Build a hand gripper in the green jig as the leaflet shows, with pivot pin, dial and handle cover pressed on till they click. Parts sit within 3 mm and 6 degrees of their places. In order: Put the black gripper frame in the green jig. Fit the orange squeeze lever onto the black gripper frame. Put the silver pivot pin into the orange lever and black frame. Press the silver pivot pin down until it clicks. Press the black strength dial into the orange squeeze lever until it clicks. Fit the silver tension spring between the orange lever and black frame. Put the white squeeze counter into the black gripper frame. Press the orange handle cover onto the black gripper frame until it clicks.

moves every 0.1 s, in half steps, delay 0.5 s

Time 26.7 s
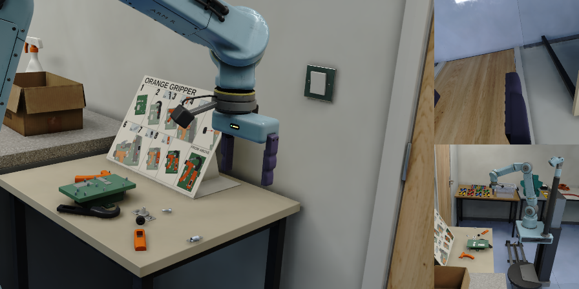C516 R510571449500600500429500571072e439491419

hold
B500504500
B500513500
B500525500
B500537500
B500548501
B500555501
B500559501
B500562500
B500560500
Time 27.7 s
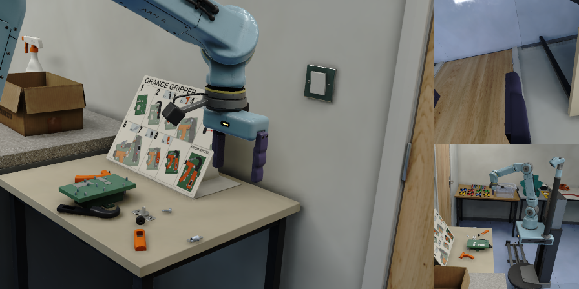C516 R505571454499600500429500571072e435491423

B500557500
B500550501
B500541501
B500532500
B500520500
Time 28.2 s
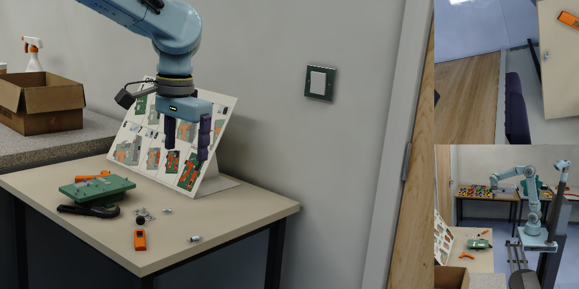C516 R482571476500600500429500571072e414491443

hold
hold
hold
hold
hold
